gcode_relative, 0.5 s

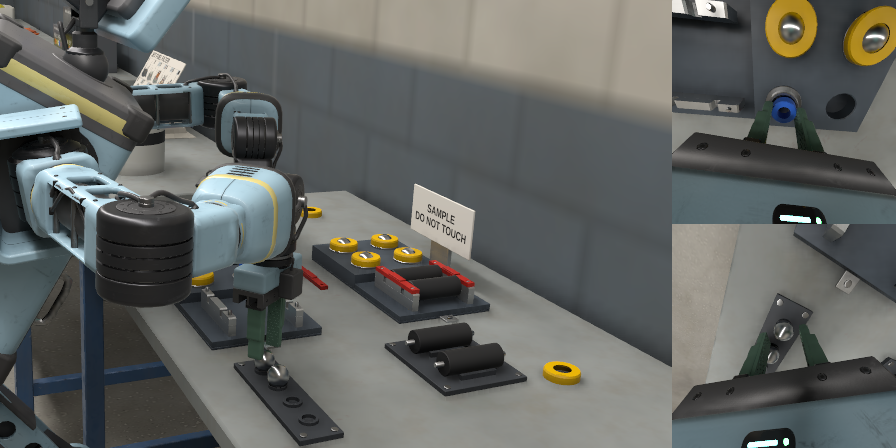R 343 -337 50, -1 -1 -100, 67 74 -1, 42. L 392 -16 66, -1 -1 -100, -1 100 -1, 32. Base. Camera 53 -1456 564, 31 91 -28, 95 -31 6

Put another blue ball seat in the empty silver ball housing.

T1 G91 G1 X0.1 Y-0.1 Z-15.0 A0.0 B0.0 C0.0 S0.2
T2 G91 G1 X-0.8 Y0.0 Z-6.9 A0.0 B0.0 C0.0 S44.9
